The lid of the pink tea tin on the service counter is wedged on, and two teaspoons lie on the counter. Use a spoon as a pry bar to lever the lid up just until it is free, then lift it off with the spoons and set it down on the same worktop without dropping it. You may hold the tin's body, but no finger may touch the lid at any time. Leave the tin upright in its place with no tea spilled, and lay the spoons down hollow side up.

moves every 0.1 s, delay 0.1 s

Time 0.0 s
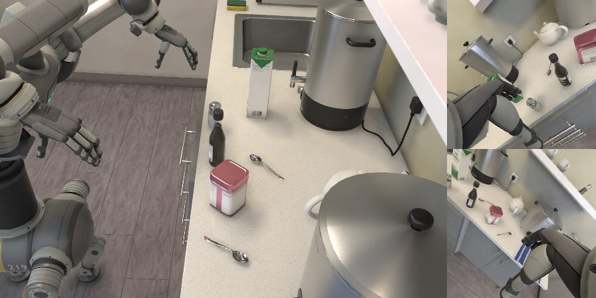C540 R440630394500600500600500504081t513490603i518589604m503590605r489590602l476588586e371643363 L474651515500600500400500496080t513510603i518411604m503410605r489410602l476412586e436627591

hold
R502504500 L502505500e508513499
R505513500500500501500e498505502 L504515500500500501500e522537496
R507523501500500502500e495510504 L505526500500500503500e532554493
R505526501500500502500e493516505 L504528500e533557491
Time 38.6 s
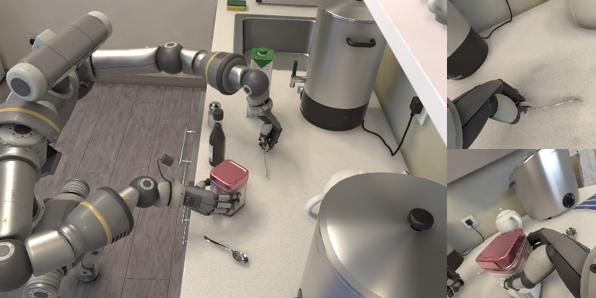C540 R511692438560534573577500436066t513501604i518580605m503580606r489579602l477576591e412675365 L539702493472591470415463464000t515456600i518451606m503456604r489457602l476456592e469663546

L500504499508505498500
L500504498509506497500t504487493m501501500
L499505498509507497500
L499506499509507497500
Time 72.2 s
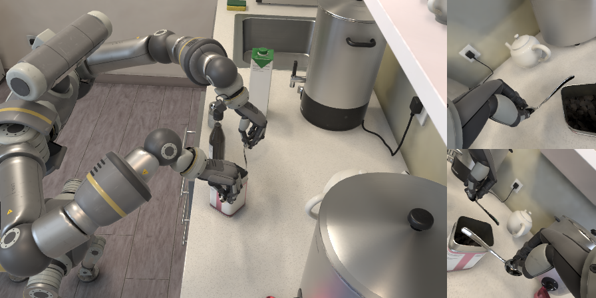C540 R514673412521598500597480514000t513531603i518539604m504540603r489538602l476540592e422667369 L527676465489599491401489507000t513467604i518457606m503457605r490463602l477461592e465648536

R512500455492510508500 L515504516499511500500
R513502454492510508500e510494505 L516504517499512500500
R513505452491510507500e510494505 L516504517500512500500
R514507452491510507500e512496506 L516505516500512500500
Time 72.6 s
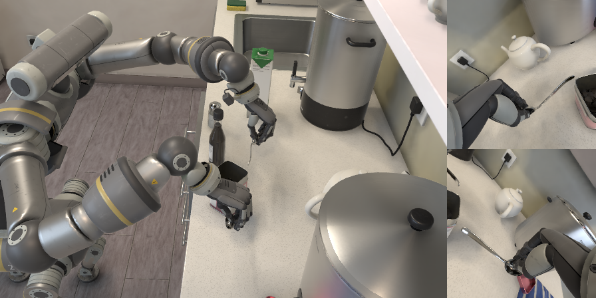C540 R519674392508599488600492502000t513531603i518539604m504540603r489538602l476540592e426665371 L533678471487599492403489524000t513467604i518457606m503457605r490463602l477461592e467652540

R515510454492510508500e515497508 L516507516499512500500
R516512455492510508500 L516511516499511500500
R516514455491510507500 L515514516500511500500
R516515455492510507500 L514518514500510500500
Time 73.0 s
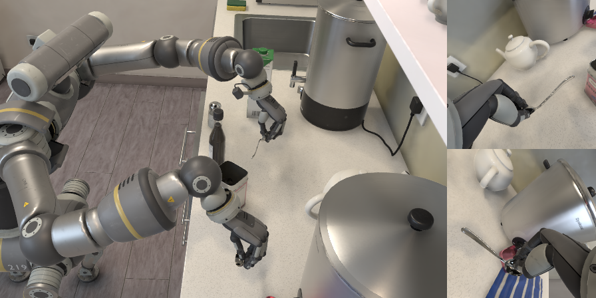C540 R524677375496597477599502489000t513531603i518539604m504540603r489538602l476540592e431665374 L539681477486599493408489538000t513467604i518457606m503457605r490463602l477461592e467655541

R517515456492509507500 L512524512500509501500
R516514459492508507500 L510526510500507500500
R514512463493508506500 L507525507500505500500
R511510470494506504500 L504522506500504500500
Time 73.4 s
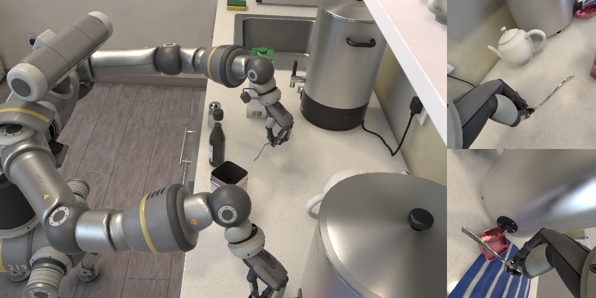C540 R530684353480592467596512474000t513531603i518539604m504540603r489538602l476540592e444663383 L545692483485599495415489551000t513467604i518457606m503457605r490463602l477461592e469662540

R509508477495505503500 L504518504500503500500
R507506482497504502500 L503514503500502500500
R506504487497503502500 L502509502500502500500
R503502492 L501505502
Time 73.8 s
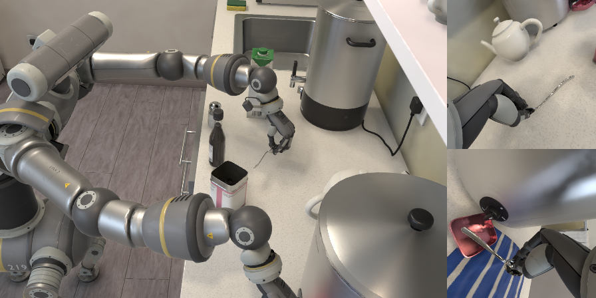C540 R534687344473589464593514466000t513531603i518539604m504540603r489538602l476540592e453661392 L547699485485599496417489554000t513467604i518457606m503457605r490463602l477461592e469666540

hold
hold
hold
R500505502
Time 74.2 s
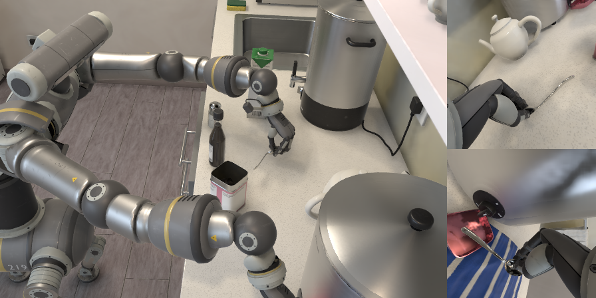C540 R534687342472588463593515465000t513531603i518539604m504540603r489538602l476540592e453661393 L547700485485599496417489555000t513467604i518457606m503457605r490463602l477461592e469666540

R499511502
R498513502
R498512503
R498510506
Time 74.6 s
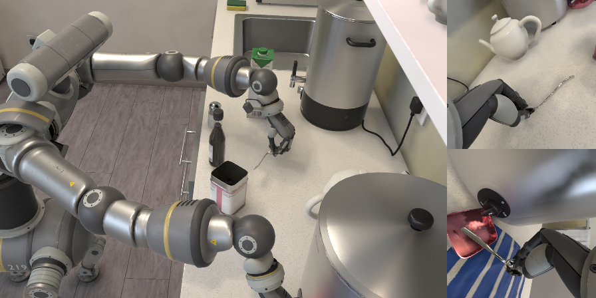C540 R534692343472588462593515465000t513531603i518539604m504540603r489538602l476540592e451664389 L547700485484599496417489555000t513467604i518457606m503457605r490463602l477461592e469666540

R497509508e492503491
R497506510
R497502511
R496501513 L499500503500496500500
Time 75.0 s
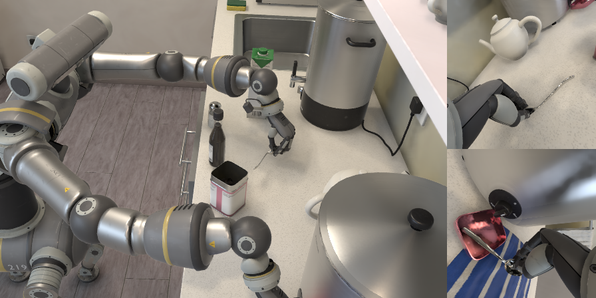C540 R532695347472588462593514465000t513531603i518539604m504540603r489538602l476540592e447666386 L547699485485599496417489555000t513467604i518457606m503457605r490463602l477461592e469666540

R495501515501501501500 L498500506500492500500
R493500520 L495498510500489500500e500496524
R492500525501500502500 L494497512500486500500e499494525
R494501529 L494498513500484500500e498495523
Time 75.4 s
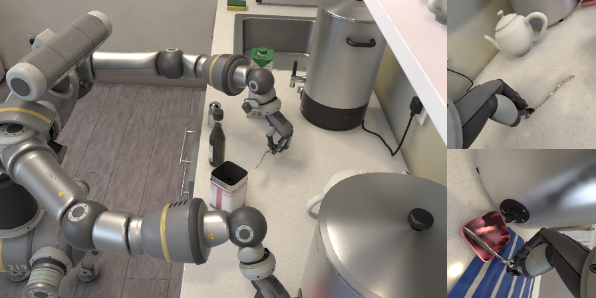C540 R530695354471588463592516465000t513531603i518539604m504539603r489538602l476540592e444667383 L545699488485599494411489544000t513467604i518457606m503457605r490463602l477461592e469665548

R498500533501499501500 L494498513500484500500
R503501533501498501500 L494498513500485500500
R508501532502496501500 L495498513500485500500
R513501531502495500500 L495498513500484500500
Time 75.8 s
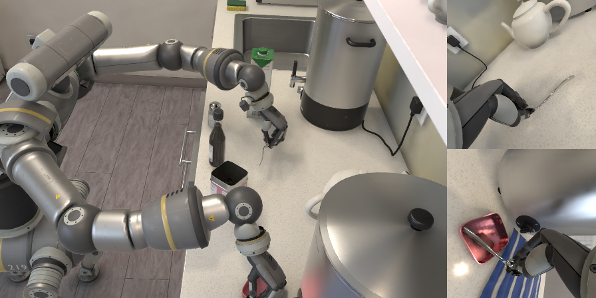C540 R530696368470588463593518467000t513531603i518539604m504540603r489538602l476540592e445668384 L543698493487599491403489522000t513467604i518457606m503457605r490463602l477461592e468663556

R515501530502495500500e512497512 L494498513500484500500
R514501530501496500500 L494497513500484500500
R512500531501497500500 L495498513500484500500
R508501533501500499500 L494498512500485500500i498521488e497493508
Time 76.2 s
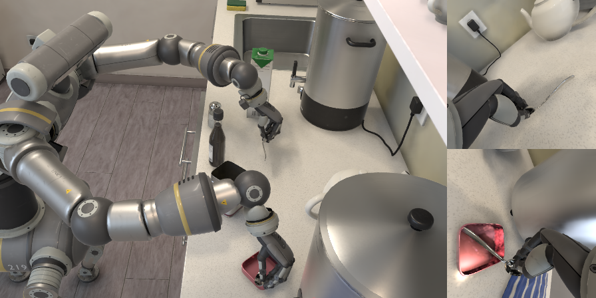C540 R535696379472589464595518473000t513531603i518539604m504540603r489538602l476540592e449667388 L541698498490599489401490501000t513467604i518457606m503457605r490463602l477461592e467662560

R504500533501503499500 L494498513500485501500e497492507
R500500533500504500500 L494497513500484500500
R499500533500505500500 L494498512500484500500
R498500533500506500500 L495498512500485500500
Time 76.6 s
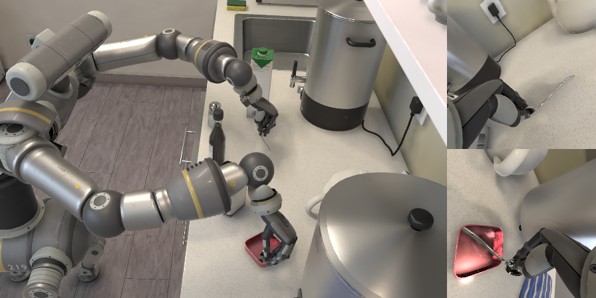C540 R537696395472589465594518470000t513531603i518539604m504540603r489538602l476540592e455667394 L538697504493599486404490476000t513467604i518457605m503457605r490463602l477461592e465659564

R497499533500507500500 L495498512501486500500
R497499534500507500500 L495498509501489500500
R498500533500506500500e511497516 L497499506500492500500
R500501533500504501500e511496517
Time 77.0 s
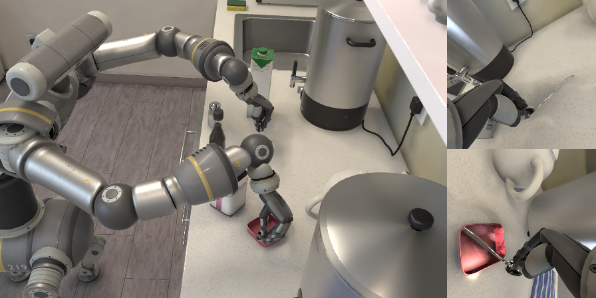C540 R536696410469590468590518461000t513531603i518539604m504540603r489538602l476540592e459667400 L536696509496599486410490458000t513467604i518457605m503457605r490463602l477461592e465658566

R502500533
R505500534500498500500 L500500500
R508500533500495500500 L500499500500500500500
R510500532500493500500
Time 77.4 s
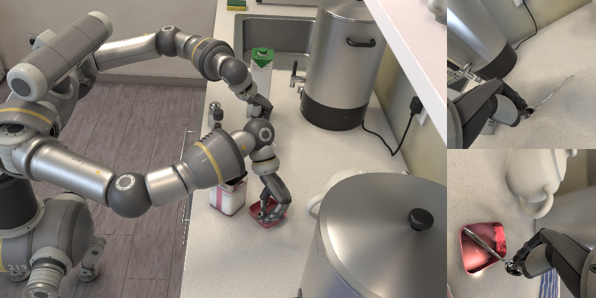C540 R538696422468589468590518460000t513531603i518539604m504540603r489538602l476540592e463667406 L536696509496599485411490456000t513467604i518457605m503457605r490463602l477461592e465658566

R511500532500491500500 L500500500
R512500531500489500500
R514500530500489500500
R514500530500489500500t503524489i497480488e507496523
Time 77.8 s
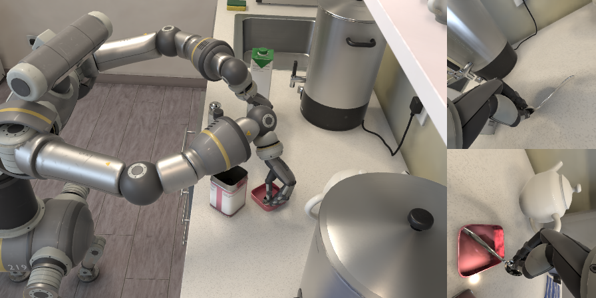C540 R543696437473589464595518474000t513531603i518539604m504540603r489538602l476540592e468667418 L536696509496599485411490456000t513467604i518457605m503457605r490463602l477461592e465658566

R514500530501489499500e507495522
R513499527501490499500
R512500523500491500500
R509500518500493500500
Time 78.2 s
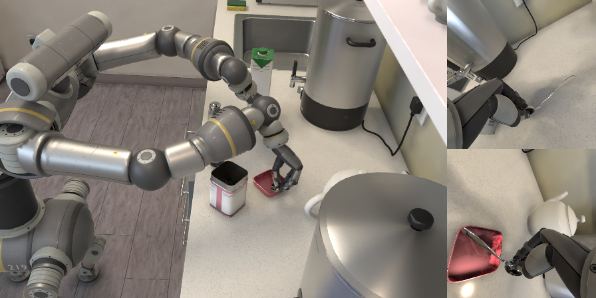C540 R549696449479589461598518489000t513531603i518539604m504539603r489538602l476540592e471665427 L536696509496599485411490456000t513467604i518457605m503457605r490463602l477461592e465658566

R506499512501495500500
R503493501503495500500
R501488491506494500500
R500489487508491501500
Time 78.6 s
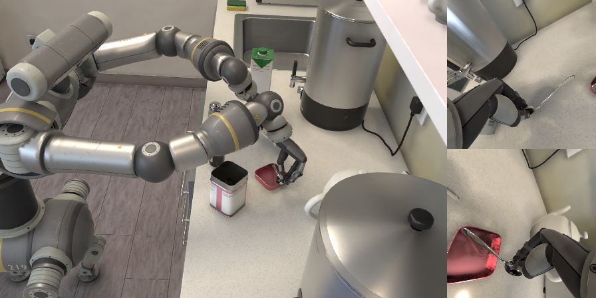C540 R552695453481590461598519496000t513531603i518539604m504539603r489538602l476540592e471665429 L536696509496599485411490456000t513467604i518457605m503457605r490463602l477461592e465658566

R499495489510488503500 L500500499
R498502492510487504500 L503502496
R498505492510487505500 L506503491
R498507493509486505500 L509504486
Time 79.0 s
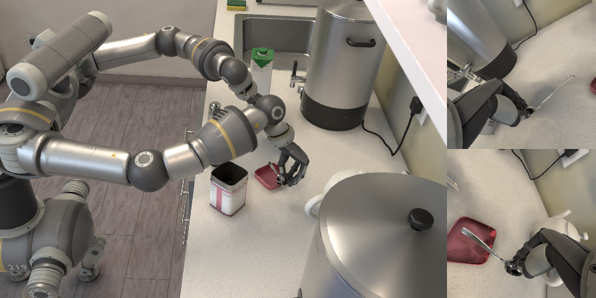C540 R551693449484594472596522517000t513531604i518539604m504539603r489538602l476540592e469666420 L537696508496599485411490456000t513467604i518457605m503457605r490463602l477461592e465659564

R498507494509486505500 L511505485
R498508495509486505500 L512506482
R498508495510487505500 L513506481e504500473
R498508495509487504500 L512505482
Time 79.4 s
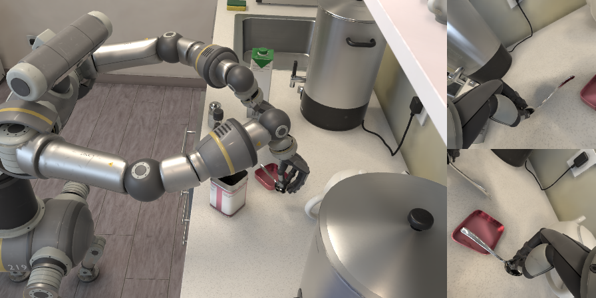C540 R550697446482596481588525540000t513531604i518539604m504539603r489538602l476540592e468669417 L542699501496599485411490456000t513467604i518457605m503457605r490463602l477461592e468660554

R498507495508488504500 L510503485
R498507496506490504500 L508504489
R499505498505493503500 L506503492
R499502499503496501500 L503501496
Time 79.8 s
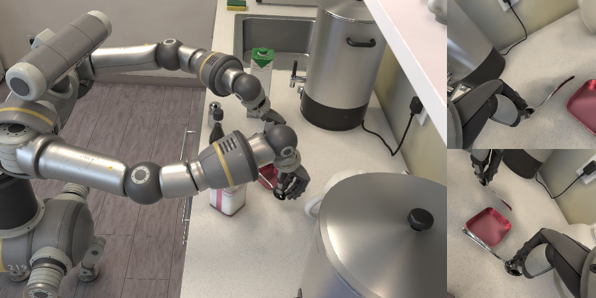C540 R549700445479597489579524556000t513531604i518539604m504539603r489538602l476540592e468670418 L546700495496599485411490456000t513467604i518457605m503457605r490463602l477461592e468661546

hold
L500500500
hold
R500501501499500500500 L500501499
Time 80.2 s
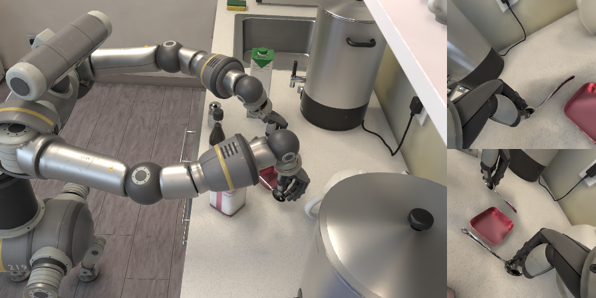C540 R549700444479597490578523558000t513531604i518539604m504539603r489538602l476540592e468671418 L546701495496599485411490456000t513467604i518457605m503457605r490463602l477461592e468661545

R500503503496501499500 L499505496502498502500
R499507505494501497500 L499509494504497503500
R499510504493500496500 L498510492505497503500
R499509504494500497500 L498509493505498503500
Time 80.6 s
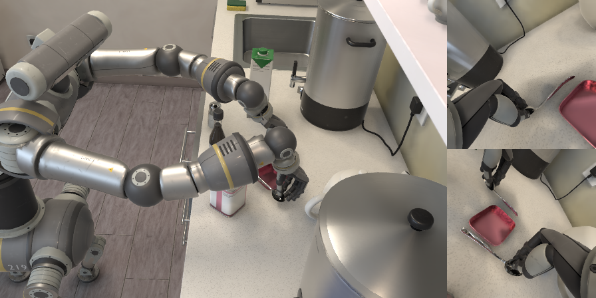C540 R549703446482597483579525556000t513531604i518539604m504539603r489538602l476540592e468672417 L546704492493599490413489453000t513467604i518457605m503457605r490463602l477461592e468662539

R500506504 L498507496
R501505502 L498505498
R503503503 L497503498
R505501504 L495501496
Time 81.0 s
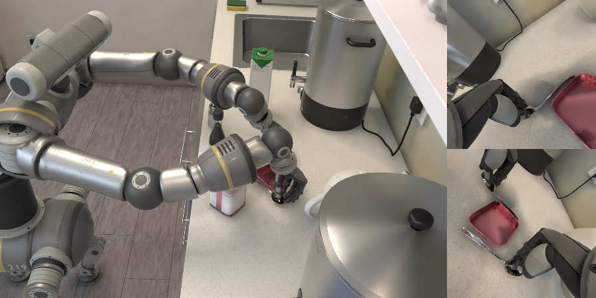C540 R550705447483596480579526555000t513531604i518539604m504539603r489538602l476540592e468673418 L545706491492599492413489452000t513467604i518457605m503457605r490463602l477461592e468663537

R505499504 L495500496
R504499503 L496499497
R503500502 L497500498
R503500502 L498500498
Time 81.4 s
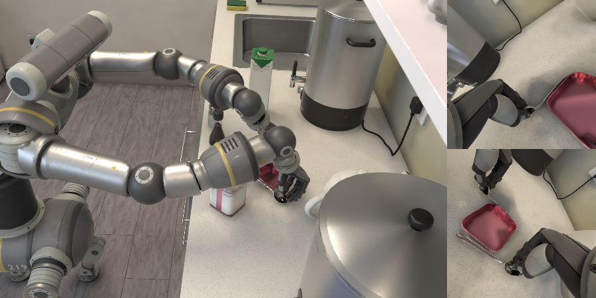C540 R551705448483596480579526555000t512530604i518538604m504540603r489538602l476540592e469673421 L543706490492599492413489452000t513467604i518457605m504457605r490463602l477461592e468663537

R502498501t504526488m501490494 L498499499
R501496500 L499497499
R500494500 L500493500
R500492500 L500491500
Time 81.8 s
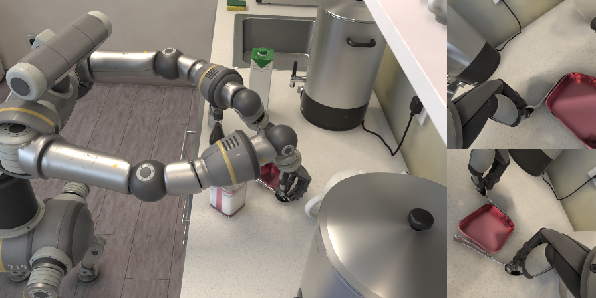C540 R552704449483597480579525555000t512530604i518537604m503540603r489538602l476540592e469672422 L543705489492599492413489452000t513467604i517457605m504457605r490463602l477461592e468663537

R500489500 L500489500
R500488500 L500489499
R500489501 L500489499t503475487m501513491r501504498
R500491501 L500491500
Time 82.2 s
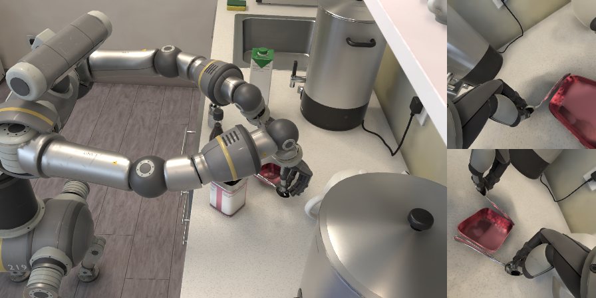C540 R552699449483597480579525555000t512530604i518538604m503539603r489538602l476540592e470669423 L543700489491599492413489452000t513467604i517457605m503457605r490463602l477461592e468660536

R500494500 L500494501
hold
Lr501501499
hold
R499500500499501500500
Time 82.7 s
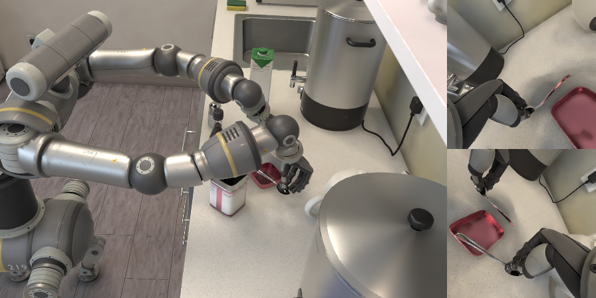C540 R552697449483596480579525555000t512530604i518538604m503539603r489538602l476540592e470668423 L543699489491599492413489452000t513467604i517457605m503457605r490463601l477461592e468659537

R498497498500503499500e498497491 L500500503500500501500r501503498
R496493495501506499500 L499501506501500502500
R494488491501510499500 L499502509501500502500
R492485490501513498500 L499502510500500502500e500497507
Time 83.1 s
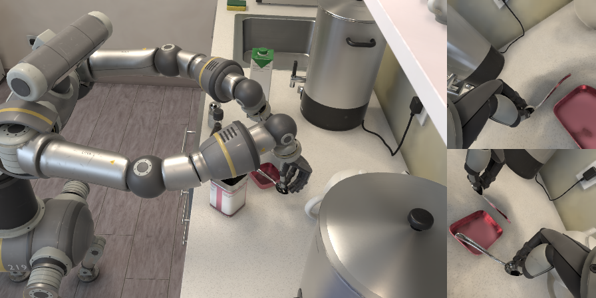C540 R551695447483597481583525550000t512530604i518538604m503539603r489538602l476540592e469667420 L542699491490599493413488452000t513467604i517457605m503457605r491463601l477461592e468660537

R491483488502516498500 L500502511500500502500
R490482487502517498500 L500502510501500502500
R490482484502517497500 L499504510501500503500
R489483481501517497500 L499504511500500503500
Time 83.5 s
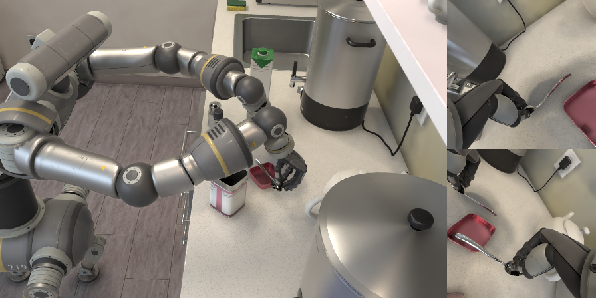C540 R546687441483598489594520527000t512530604i518538604m503539603r489538602l476540592e465666410 L542700496486599494414485452000t513467604i517457605m503457605r491463601l477461592e468659541

R488486473501517497500 L500503510500500502500
R488491465501516497500 L500504508500501502500
R489501456501514496500 L500504505
R490508452501511496500 L500503505
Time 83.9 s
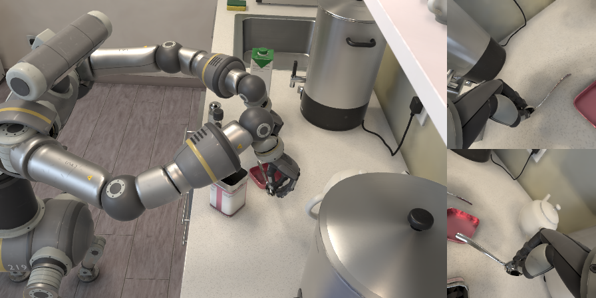C540 R542683430485599493599515507000t512530604i518538604m503539603r489538602l476540592e460665402 L542702499483598494414482452000t513467604i517457605m503457605r491463601l477461592e468660543

R490515452501506497500e475509468 L500502504
R489520455500501497500 L499502503501500501500
R490526460500497497500 L499503502
R491528467500495498500 L500504502i498522487r500502498
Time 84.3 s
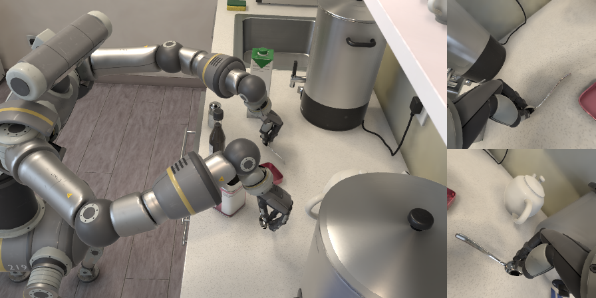C540 R537692408491599495600509501000t512530604i518538604m503539603r489538602l476540592e447671386 L542703501482598495414482452000t513467604i517457605m503457605r491463601l477461592e468661544

R493525476500495499500 L501504503
R495520484500496499500t505526487i497482489m501491494 L500504503
R497516490501497499500 L499504502500500501500r500500499
R498513494 L500504502
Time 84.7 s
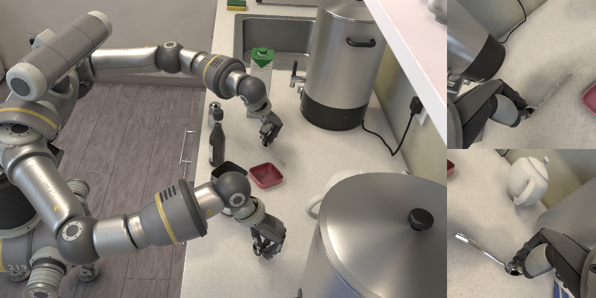C540 R535701400493600495599508507000t513530604i518538604m504539603r489538602l476540592e441676381 L542705502482598495414481452000t513467604i518457605m503457605r490463600l477461592e468662545

R499512497m500490493 L500504502
R500511500t503520492i498486493m500492495 L500503502t502481492i498517492m501510494r500501500
R500507501t501507498i499495498m500497499 L500502501t500493498i499506498m500504498r500501500
Rt500499500i500499500m500501500 Lt500501500i500500499m501500500r501500500
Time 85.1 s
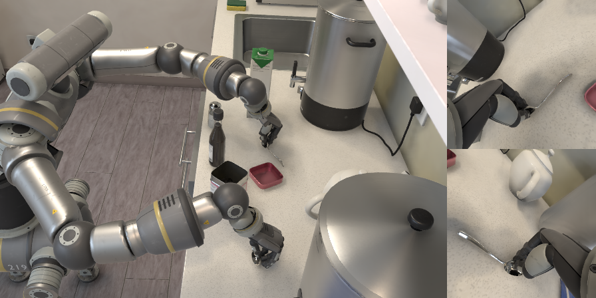C540 R535705399493600495599507507000t513530604i518538604m504539603r489538602l476540592e441677380 L542706503481598495414481452000t513467604i518457606m502457605r490462600l477461592e468662546

Ri501500500r500501500l500501500 Li500500499m501499500r500499500l500499500
Ri500501500m500501500r500502500l500502500 Lt500501500i500499500m500499500r500498500l500498500
Rt500500499i500503501m501501500r500502500l500502500 Li500499500m500499500
Rt500498500i500505501m501503500r500504500l500504500 Lt500502499i500497500m500497499r500497500l500496500
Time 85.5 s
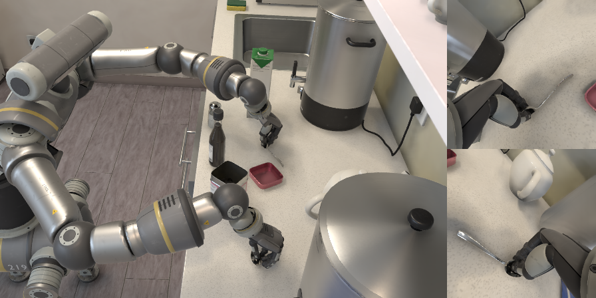C540 R534705399493600495599508507000t512527604i518539604m504541604r489540602l476542592e441677380 L542706503481598495414481452001t513469604i518455605m503456605r490461600l477459592e468662546

Rt500494500i501511500m501509501r500509500l500507500 Lt500507500i500490500m500492500r499491501l500492500
Rt501490500i501518499m500513501r500513500l500514500 Lt500511500i500485499m500489500r500487501l500486500
Rt501489501i500518499m499513502r500514500l500514500 Lt499512501i500481499m500488501r500486501l500484500
Rt500493501m499511501l499512500 Lt499507500i499483499m500491500l500490500
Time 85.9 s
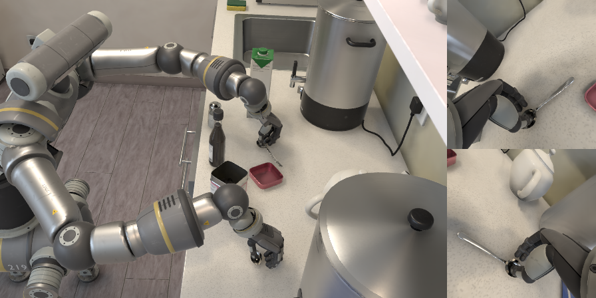C540 R534706399493600495599508507024t513518604i519555604m505554605r489553602l476555592e440678380 L542706503481598495414481452023t513479604i518443604m503444605r490448601l477445592e468662546

Rt500498501i499505501r500508500l501508500 Lt500503500i499488500r500491501l500492500
hold
Rt500501500m499501500 Li500495501
Li500496501
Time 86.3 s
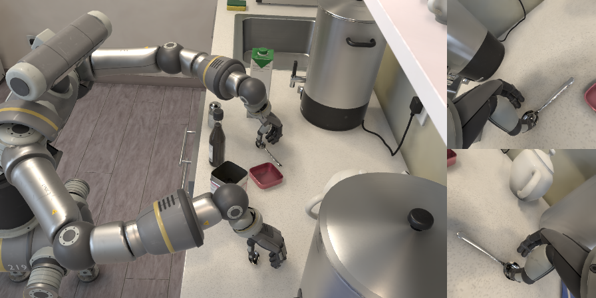C540 R534706399493600495599508507031t513517605i518561605m503560605r489561602l477563592e440678380 L542706503482598495414481452032t513482604i517435604m503439605r490439602l477438592e468662546

Li500497502
Rt500501500 L500501501i501498502
Li501499502
R501499500t500501500
L500501500i500500501
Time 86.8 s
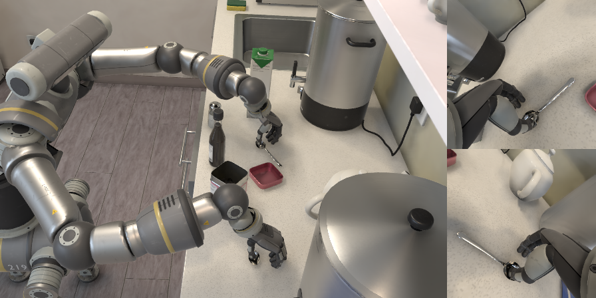C540 R534705399493600495599508507030t513517605i518561605m503560605r489561602l477563592e441678380 L542705503482598495414482452032t513482604i518436605m503439605r490439602l477437592e468662546

hold
Li500501500
R500498500 L500501500i500501500
R500496500 L500498500
R500493500 L500494499i500502500
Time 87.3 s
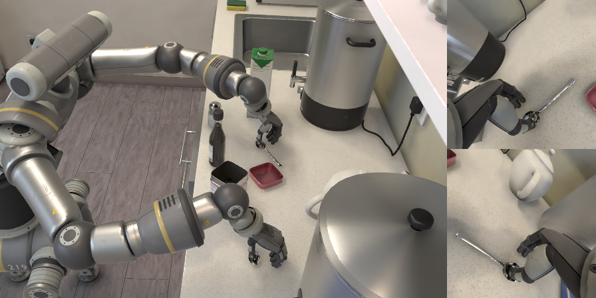C540 R535705399493600495599508507030t513518605i518561605m503560605r489561602l477563592e441677380 L542705503482598495414481452031t513482604i518437606m503439605r490439602l477437592e468662546

R500486500 L500487499
R500479500 L500481500
R500476500 L500477500
R500479500e503489502 L500478500
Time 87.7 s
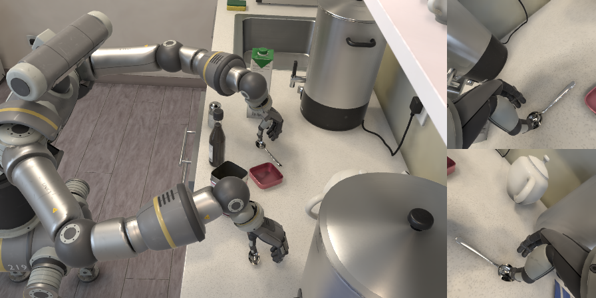C540 R535698399493600495599507507030t513518605i518561605m503560605r489561602l477563592e442675381 L542699503481598495414481452030t513482604i518439606m503439605r490439602l477437592e468658544

R500487499 L500487499
L500495500
hold
hold
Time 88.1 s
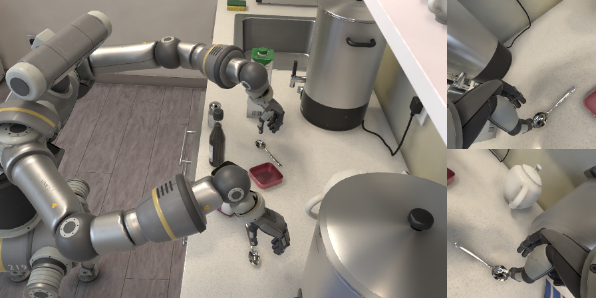C540 R535693399493600495599508507030t513518605i518561605m503560605r489561602l477563592e442673381 L542694503481598495414481452030t513482604i518439606m503439605r490439602l477437592e468657544

R497492500t500499500i500501500m500502500r500502500l500501500 L498492500t500502500i500499499m500498500r500498500l500498500
R493483498t500496500i500505500m500505500r500505500l500505500 L497483500t500505500i500495499m500494500r500494500l500494500
R489474496t500492500i500508500m500508500r500508500l500508500 L495474500t500508500i500492499m500491500r500491500l500491500e497484498
R487469495t500490500i500510500m500510500r500510500l500510500 L494469499t500510500i500490500m500490500r500489500l500490499e496481496
